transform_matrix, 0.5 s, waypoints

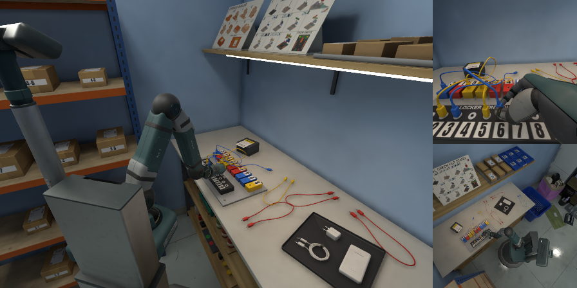R 526 -162 70, 68 25 -69, 42 -90 9, 0, tips 18 37 124, 17 59 125, 7 45 63. Base. Camera -438 -438 742, 86 25 -45, 26 -96 -3
matrix: 0.598 0.418 0.684 0.526 0.349 -0.904 0.247 -0.162 0.721 0.091 -0.687 0.070; gripper: 0.000; thumb: 0.018 0.037 0.124; index: 0.017 0.059 0.125; middle: 0.007 0.045 0.063
base: 0.000 0.000 0.000

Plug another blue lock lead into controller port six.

matrix: 0.609 0.405 0.682 0.518 0.334 -0.911 0.243 -0.165 0.720 0.080 -0.690 0.067; thumb: 0.017 0.052 0.119; index: 0.018 0.045 0.120
